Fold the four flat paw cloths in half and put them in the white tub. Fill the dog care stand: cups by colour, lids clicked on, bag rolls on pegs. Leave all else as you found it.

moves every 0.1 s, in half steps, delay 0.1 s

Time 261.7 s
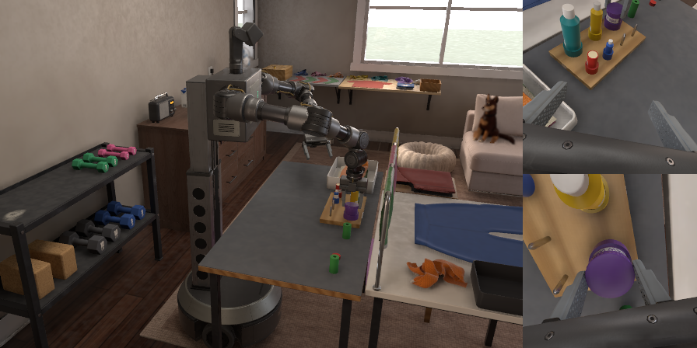C521 R592704693500600500595500469058e547605665 L566679777519563425403500475107e552622892

R499510498
R499512498
R500514500
hold
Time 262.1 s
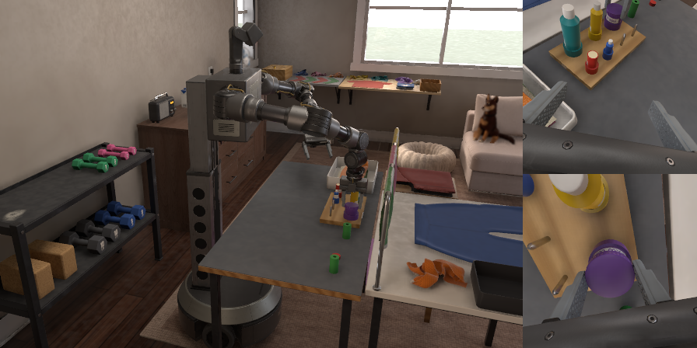C521 R592704693500600500595500469058e547606665 L566679777519563425403500475107e552622892

hold
R500514500
R500516500
R498518501
R498520501
hold
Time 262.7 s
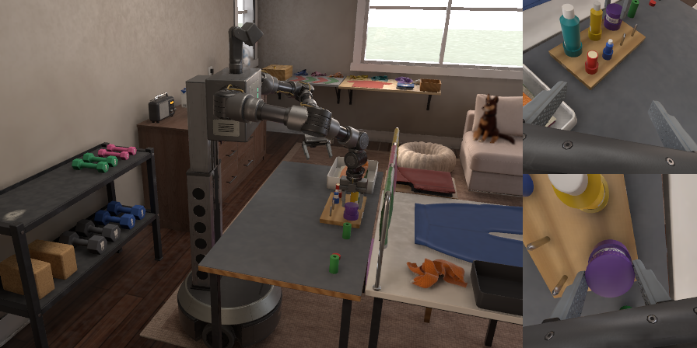C521 R592705693500600500595500469058e547606665 L566679778519563425403501475107e552622892

R500518500
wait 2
R500522500
R500524500
hold
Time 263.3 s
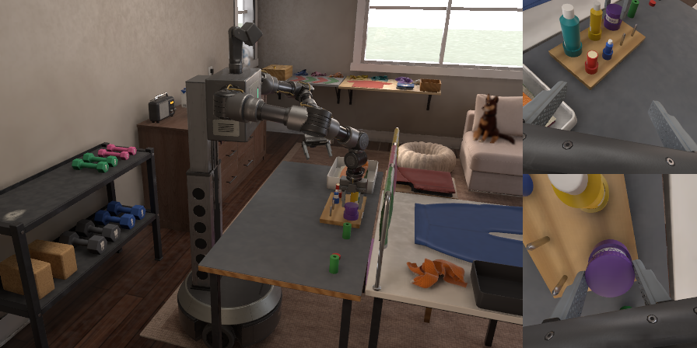C521 R592705693500600500595500469058e547606665 L566678778519563425403501475107e552622892

hold
R500526500
hold
R500528500
R500532500
R500534500
R500532500
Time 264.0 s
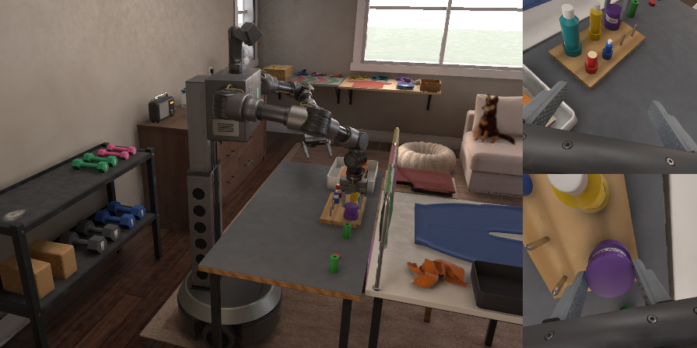C521 R592705693500600500595500469059e547607666 L566678778520563425403501475107e552622892

R500524500
hold
R499520498
hold
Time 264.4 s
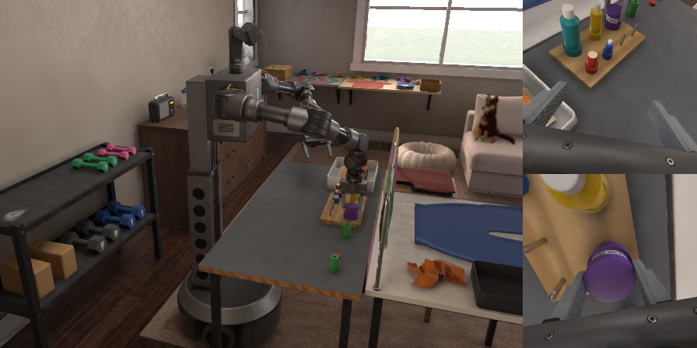C521 R592707693500600500595500469058e547608666 L566678778519563425403501475107e552622892

hold
R499518498
R499516498
R499512498
R499508498
R499504498
R499500498
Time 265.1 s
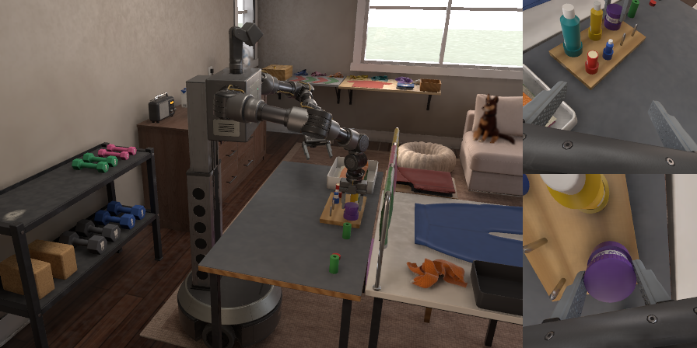C521 R592707693500600500595500469058e547608666 L566679778519563425403500475107e552622892

R500496500
R500492500
R498492501
R498494501
